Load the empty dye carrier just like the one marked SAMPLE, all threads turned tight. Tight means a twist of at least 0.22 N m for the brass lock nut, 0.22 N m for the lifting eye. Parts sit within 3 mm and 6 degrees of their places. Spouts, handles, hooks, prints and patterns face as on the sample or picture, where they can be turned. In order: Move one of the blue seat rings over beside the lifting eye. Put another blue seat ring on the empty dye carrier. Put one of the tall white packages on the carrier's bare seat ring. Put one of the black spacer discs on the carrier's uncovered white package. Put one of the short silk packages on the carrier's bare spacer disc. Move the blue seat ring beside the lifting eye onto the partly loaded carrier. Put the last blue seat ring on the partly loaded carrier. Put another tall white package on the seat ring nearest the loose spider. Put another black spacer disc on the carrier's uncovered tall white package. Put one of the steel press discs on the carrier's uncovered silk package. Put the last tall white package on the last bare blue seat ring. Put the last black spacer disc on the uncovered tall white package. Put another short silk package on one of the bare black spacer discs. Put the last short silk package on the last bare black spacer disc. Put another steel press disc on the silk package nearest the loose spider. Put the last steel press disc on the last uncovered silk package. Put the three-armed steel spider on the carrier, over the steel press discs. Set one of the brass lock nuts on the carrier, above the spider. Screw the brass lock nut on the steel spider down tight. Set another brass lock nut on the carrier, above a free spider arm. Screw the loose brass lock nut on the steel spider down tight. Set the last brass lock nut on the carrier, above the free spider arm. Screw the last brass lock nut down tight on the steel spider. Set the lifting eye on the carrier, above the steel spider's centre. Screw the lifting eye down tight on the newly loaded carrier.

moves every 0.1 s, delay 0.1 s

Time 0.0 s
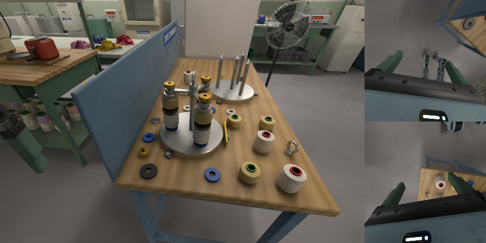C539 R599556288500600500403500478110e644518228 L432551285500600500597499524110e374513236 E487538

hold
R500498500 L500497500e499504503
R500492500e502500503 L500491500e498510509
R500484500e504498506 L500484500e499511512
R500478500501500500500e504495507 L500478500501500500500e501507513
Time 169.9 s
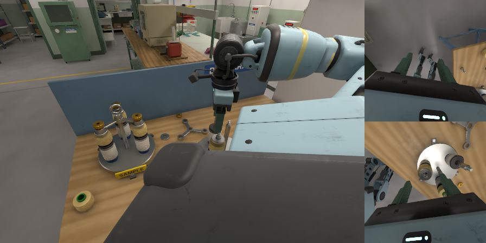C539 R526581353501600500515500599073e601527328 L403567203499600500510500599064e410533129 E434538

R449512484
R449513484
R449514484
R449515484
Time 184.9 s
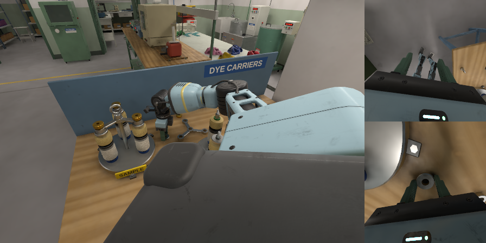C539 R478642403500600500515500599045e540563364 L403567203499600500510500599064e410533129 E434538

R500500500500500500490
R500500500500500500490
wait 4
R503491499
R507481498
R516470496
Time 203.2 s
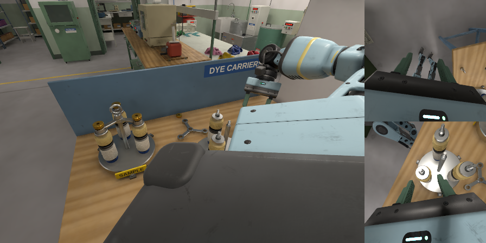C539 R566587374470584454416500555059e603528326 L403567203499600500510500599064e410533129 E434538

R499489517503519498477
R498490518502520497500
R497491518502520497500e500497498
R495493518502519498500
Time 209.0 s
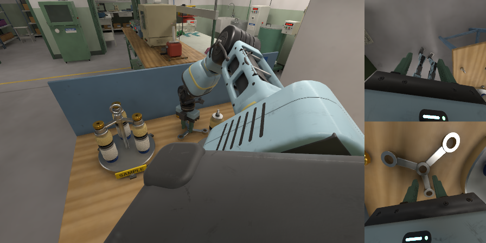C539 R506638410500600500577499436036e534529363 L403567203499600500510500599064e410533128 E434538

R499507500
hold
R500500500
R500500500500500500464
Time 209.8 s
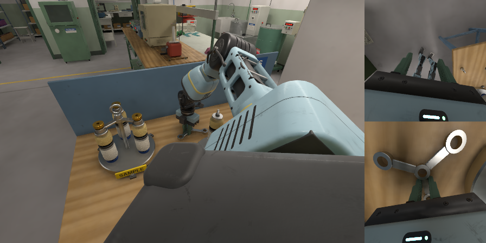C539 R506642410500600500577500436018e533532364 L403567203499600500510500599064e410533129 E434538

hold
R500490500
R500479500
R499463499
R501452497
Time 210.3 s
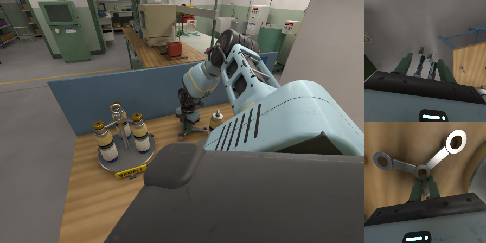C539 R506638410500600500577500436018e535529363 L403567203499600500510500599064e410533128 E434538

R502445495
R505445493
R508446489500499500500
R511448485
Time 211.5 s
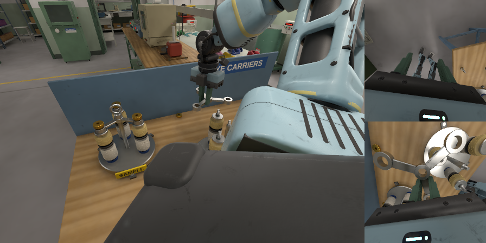C539 R523580386499600500578500437018e564487333 L403567203500600500510500599064e410533128 E434538

R529477459500499499500e552509462
R528482459e550516463
R524496466e542522473
R517508476e532525485
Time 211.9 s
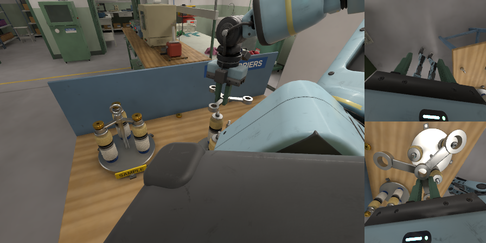C539 R535571369499600500578500437018e586491317 L403567203500600500510500599064e410533129 E434538

R509516487e521524498
R503517496e513521506
R500510500e506512506
hold
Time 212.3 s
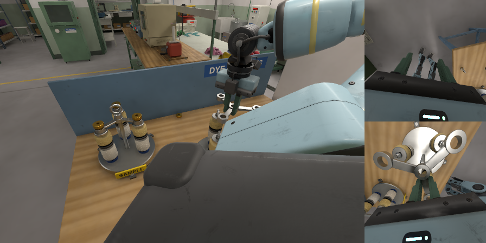C539 R540577362500600499578500437018e596501314 L403567203499600500510500599064e410533128 E434538

hold
hold
hold
hold
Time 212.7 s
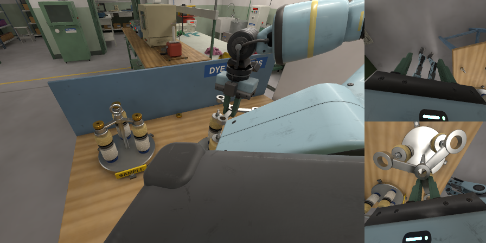C539 R540578362500600499578500437018e597502315 L403567203499600500510500599064e410533128 E434538

R499507500e504509504
R499516500501501500500e506517509
R499522500e504514510
R499522501501501499500e500507509
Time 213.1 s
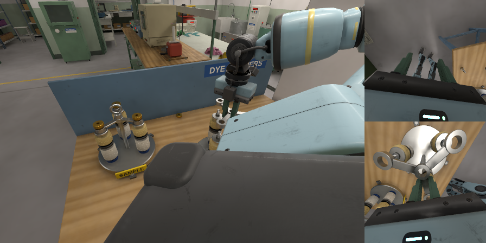C539 R540583363500600500577500437018e598506317 L403567203499600500510500599064e410533129 E434538

R499519500
R499515499
R500512499
R501511500
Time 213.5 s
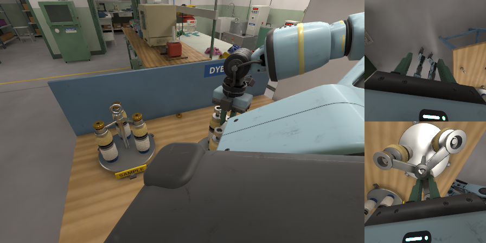C539 R539591363500600500577500436018e598509321 L403567203499600500510500599064e410533128 E434538

R500510500
R500508500
hold
R500500500
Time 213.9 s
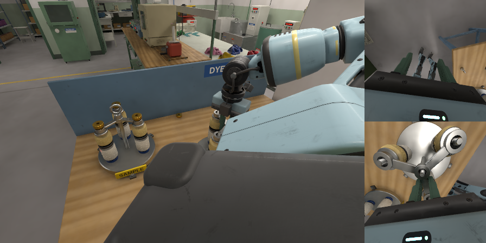C539 R540596363500600500577500436018e597509323 L403567203499600500510500599064e410533128 E434538

hold
hold
R500501500500500501514
hold
hold
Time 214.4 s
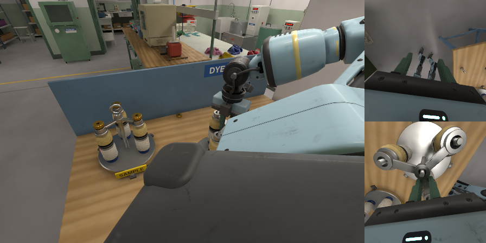C539 R540596363500600500577500436032e597510323 L403567203499600500510500599064e410533129 E434538

R500500500
hold
hold
R500491500
R500480500
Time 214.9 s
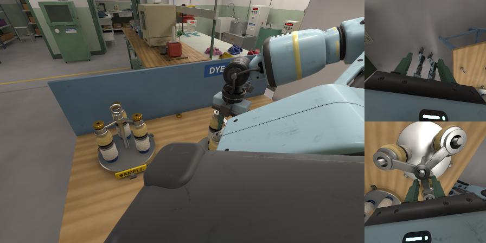C539 R540596363500600500577500436032e597509322 L403567203499600500510500599064e410533129 E434538

R503468502500496499500e505496488
R507462505500492499500e506497486
R515468511500489500500e510505488
R523480517500486500526e514518493
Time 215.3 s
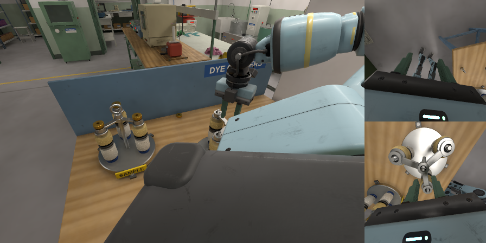C539 R542582364500600500582500442032e599508318 L403566203499600500510500599064e410533129 E434538

R530497523500484500500e513522497
R534511526500482500500e509518499
R535520525500482500500e506515501
R533524524500482500500e505515503
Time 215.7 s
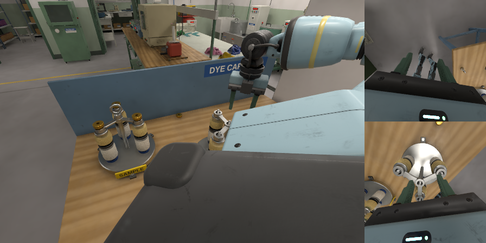C539 R555582374500600500593500464058e604515316 L403566203499600500510500599064e410533128 E434538

R532527523500482500500e504516505
R531528523501482500500e503516507
R530530522501481499500e502516508
R529530521501481499500e500516509
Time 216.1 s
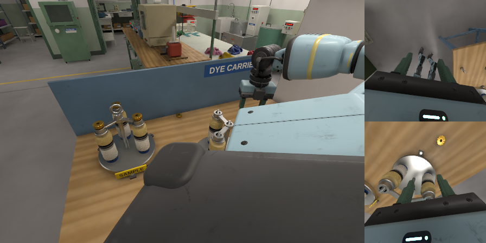C539 R569594384499600500599501490058e606522318 L403567203499600500510500599064e410533129 E434538

R527532521501482500500e499517510
R527532521501482500500e498518511
R526534520500482500500e497519513
R525536518500482500500e496520514
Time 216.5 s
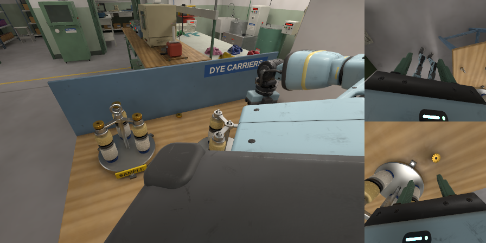C539 R581608392500600500598500517058e606530322 L403566203499600500510500599064e410533128 E434538

R522537516501485500500e496521513
R518537514501490499500e495521512
R511531509501495499500e495515510
R505522504
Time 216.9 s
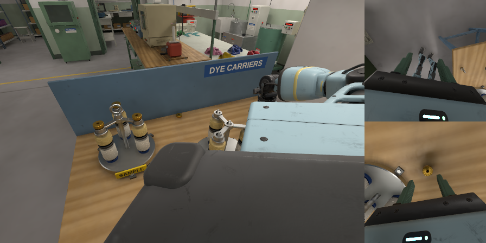C539 R590625399500600500593500536058e603540329 L403567203499600500510500599064e410533128 E434538

R501511500
hold
hold
hold
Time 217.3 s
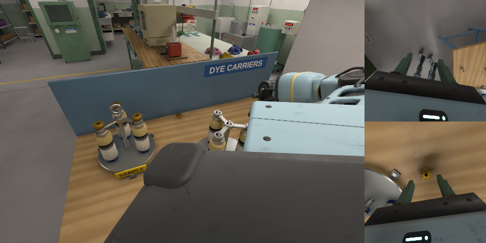C539 R590628399500600500593500536058e602541330 L403567203499600500510500599064e410533129 E434538

hold
R501509499
R502519499
R502526499500499501500
R502528499
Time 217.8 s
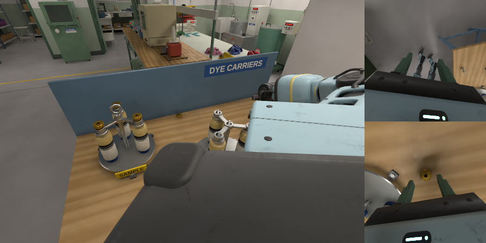C539 R591632399501600500593499536058e602543331 L403567203499600500510500599064e410533129 E434538

R501523499500500500500e497513505
R500515500
R500507500
hold
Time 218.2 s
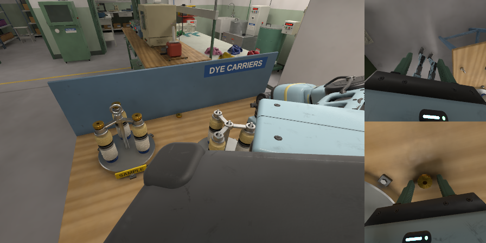C539 R591642398500600500593500537058e600548333 L403567203499600500510500599064e410533129 E434538

hold
R500500500500500500460
R500500500500500500460
R500500500500500500460
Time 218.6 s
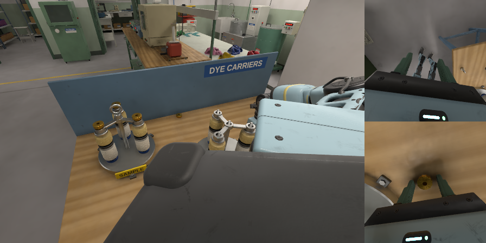C539 R591642398500600500593500537041e600548333 L403567203499600500510500599064e410533129 E434538

R500500500500500500460
hold
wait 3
R500490500
R500479500500499500500
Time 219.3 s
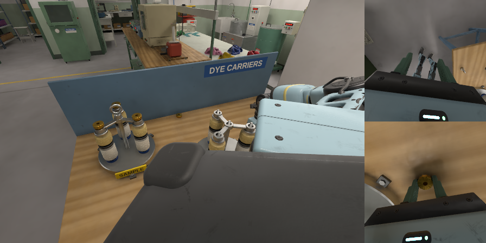C539 R591642398500600500593500537035e600548333 L403567203499600500510500599064e410533129 E434538

R500467499500494500500
R500459499500489500500e508486488
R499458499500485500500
R499462499500482500500
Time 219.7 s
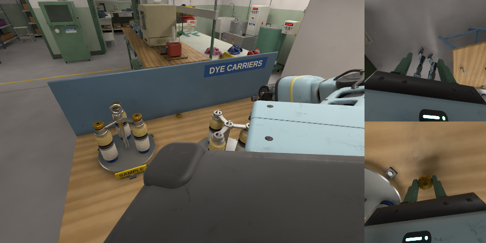C539 R591629398500600500590500544035e603542329 L403567203499600500510500599064e410533129 E434538

R499465498500481500500
R498466497500481500500
R497466497500481500500
R496466496499481500500e503492492
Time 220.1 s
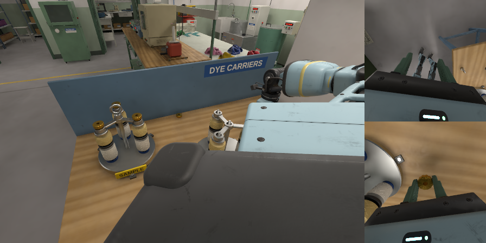C539 R591613397500600501574500567035e605536325 L403567203499600500510500599064e410533128 E434538

R496467494499481500500
R495467493500481500500
R493467491500481500500
R491468490500481500500
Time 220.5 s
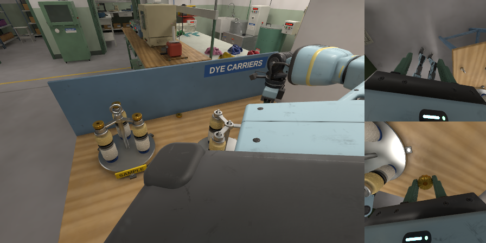C539 R589599395500600500552500585035e606531321 L403566203499600500510500599064e410533128 E434538

R490470488500482500500
R489471486500482500500e504494489
R487473484500481500500
R485475482500481500500
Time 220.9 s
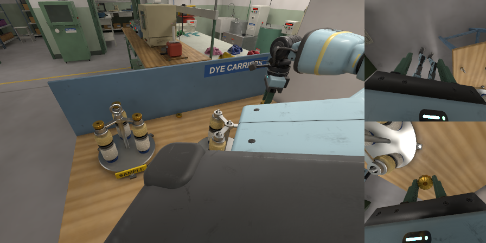C539 R584586390500600501526499596035e608527317 L403566203499600500510500599064e410533129 E434538

R484478480499481500500
R482481478499481500500
R481484476500481501500
R480487475500481501500
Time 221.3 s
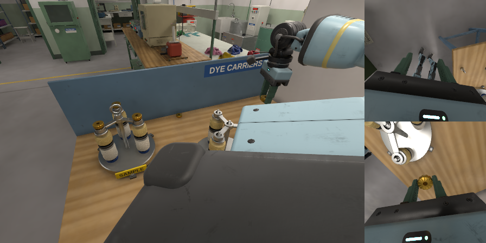C539 R577576382501600500498500600035e609524312 L403567203499600500510500599064e410533129 E434538

R479492474499482500500e505503490
R478499473499483500500
R479510476500487500500
R483519480500491500500
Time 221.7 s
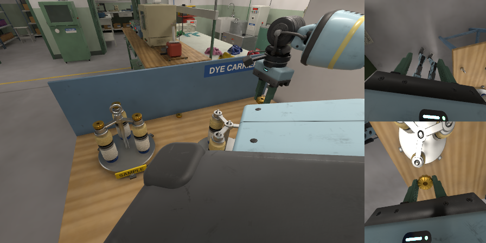C539 R568573370500600500471500596035e611525307 L403567203499600500510500599064e410533129 E434538

R490522488
R497520496
R500512500
R500504500
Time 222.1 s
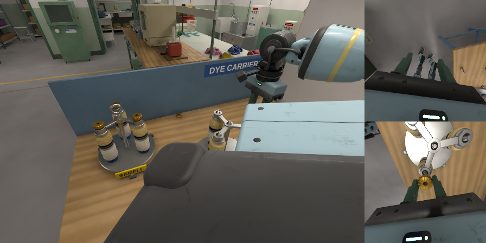C539 R564581365500600500463500593035e612527305 L403567203499600500510500599064e410533129 E434538

hold
hold
hold
R499506499
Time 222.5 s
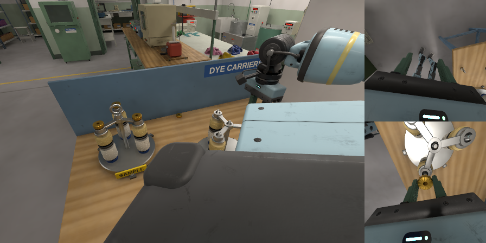C539 R563582365500600500463500593035e612527305 L403567203499600500510500599064e410533129 E434538

R498511498
R498513499
R500512500e501507501
R501510500
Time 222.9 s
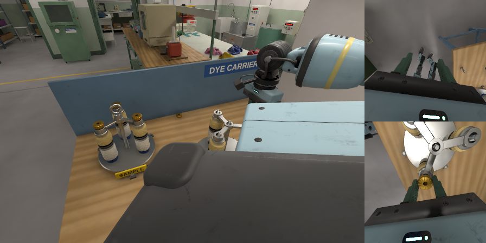C539 R563587364500600500464500593035e612528306 L403567203499600500510500599064e410533129 E434538

R502507500
R501506501
R501508500
hold
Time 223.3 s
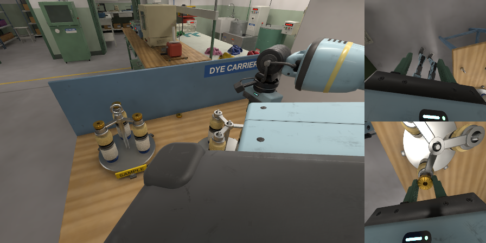C539 R563589365500600501464499593035e613530306 L403567203499600500510500599064e410533129 E434538

R501507501
hold
R501500499500500500500
R501500499500502500500
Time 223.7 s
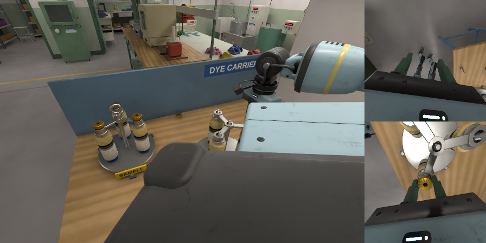C539 R563591365500600500463500593034e613530306 L403567203499600500510500599064e410533129 E434538

R501500499500512500500
R501500499500524500500
R501500499500538500500e499494500
R501500499499548500500
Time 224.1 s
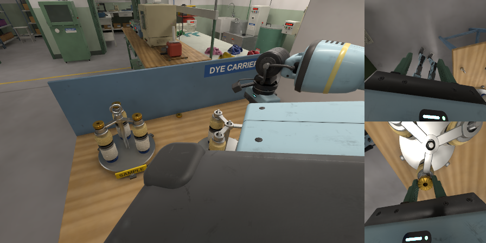C539 R563591365500600500487500599034e612529306 L403567203499600500510500599064e410533128 E434538

R501500499499553500500e498491499
R501500498499553500500
R501500498499553500500e497490499
R501501498499554500500
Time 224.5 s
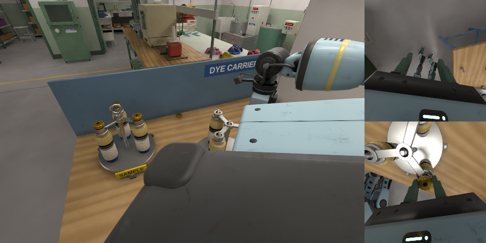C539 R563591365500600501559499581034e612525305 L403567203499600500510500599064e410533128 E434538

R501501498499554500500
R500501497499554500500e497489499
R500501497499554501500
R500501497499553501500e498495499
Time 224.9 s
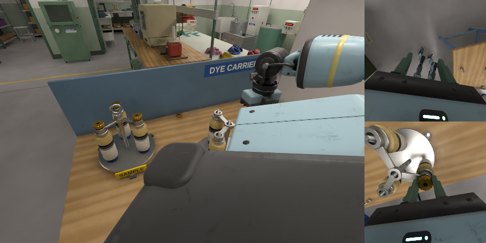C539 R563591365500600501600500506034e609519305 L403567203499600500510500599064e410533128 E434538

R500501497499553500500e500499499
R499501497499554500500e501501500
R499501497499554501500e501501500
R499501497499553501500e500500499
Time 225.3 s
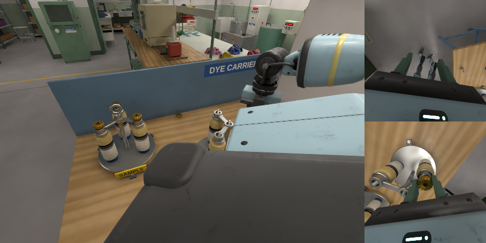C539 R563591365501600501581500441034e609518305 L403566203499600500510500599064e410533128 E434538

R499501497499553501500e500500499
R499501498499554500500e500501500
R499501498499554500500e501501500
R498501498500552501500e500501500
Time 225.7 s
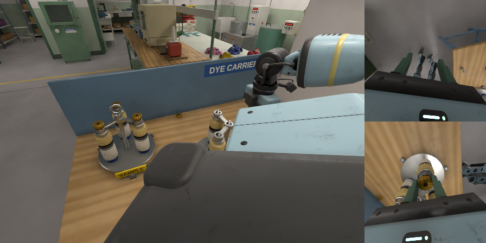C539 R564591365500600500516500401034e609518305 L403566203499600500510500599064e410533128 E434538

R498501498499543500500e500500500
R498501498499530500512
R498501499500506501500e502504500
R500500500500482501500
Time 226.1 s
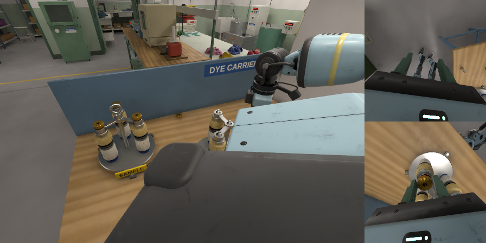C539 R563591364500600500464500407046e609518306 L403566202499600500510500599064e410533129 E434538

R501499500500461500500e504511500
R500499501500449500500
R499498501500445500500e503513501
R499498501501445500500
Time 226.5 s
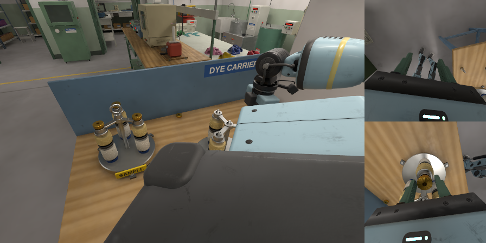C539 R563591365500600500523500403046e611522305 L403567203499600500510500599064e410533129 E434538

R500499500501444500500e503512501
R500499500500444500500
R500499500500444500500e503512502
R500500500500444500500
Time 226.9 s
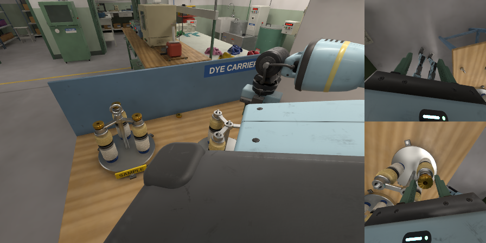C539 R563590365500600500587500451046e612527306 L403567203499600500510500599064e410533129 E434538

R500500500500444500500e502511501
R500500500500444500500
R500500501501444500500e502510500
R500500500501444500500
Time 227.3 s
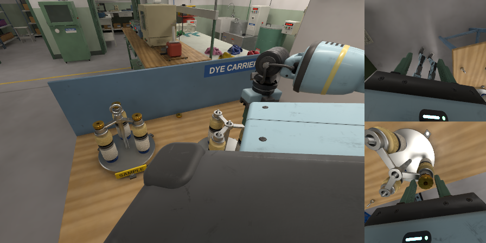C539 R563590365500600500595500531046e613531306 L403567203499600500510500599064e410533129 E434538

R500500500500444500500e501510501
R500500500500444500500
R500500500500444500500e501509501
R500499500500444500500
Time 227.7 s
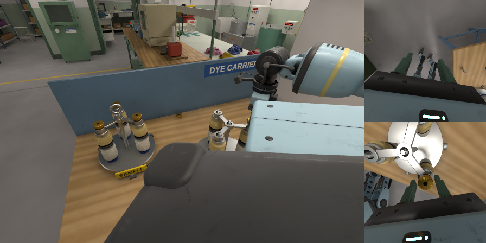C539 R563590365500600500541500591046e613535306 L403567203499600500510500599064e410533128 E434538

R500500500500444500500e501509501
R500500500500444500500
R500500500500444500500e500508501
R500500500500446500500
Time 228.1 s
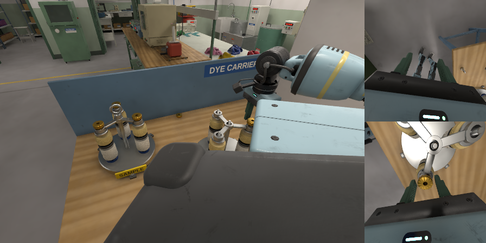C539 R563590365500600500461500592046e614538307 L403567203499600500510500599064e410533128 E434538

R500500500500455500500e500507501
R500500500500468500460
R500500500500493500460
R500500500500519500460
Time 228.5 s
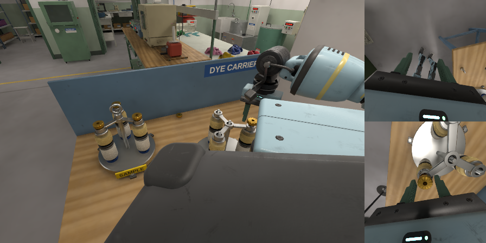C539 R563590365500600500417500556038e614541307 L403566202499600500510500599064e410533128 E434538

R499500500500539500464e500496500
R499500500500551500500
R500500500500556500500e500495499
R500500500500556500500
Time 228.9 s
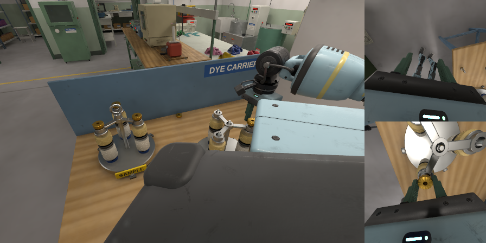C539 R563590365500600500464500593035e614539307 L403566203499600500510500599064e410533129 E434538

R500500500500556500500e500494499
R499500500500556500500
R499500500500556500500e499493500
R499500500500556500500
